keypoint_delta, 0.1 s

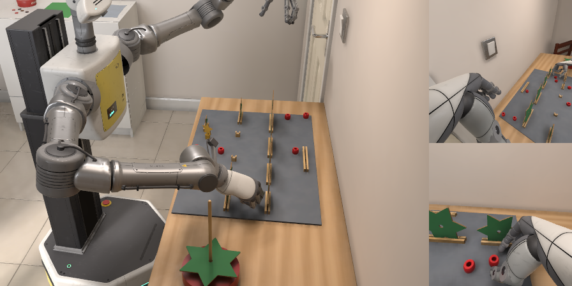R 94 860 1022, 19 87 47, 93 0 -38, 18, tips 15 27 134, 16 74 135, 7 47 80, -11 43 71. L 215 543 1655, -28 90 -32, -74 0 67, 104, tips 9 10 133, 25 -112 135, 6 -113 135, -11 -113 131. Base. Camera 893, 0 55 83, 100 1 0

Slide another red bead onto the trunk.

R502507507505500498497500501t500501500i500499500m500500500r500500500 L500500500i500500500m500500500
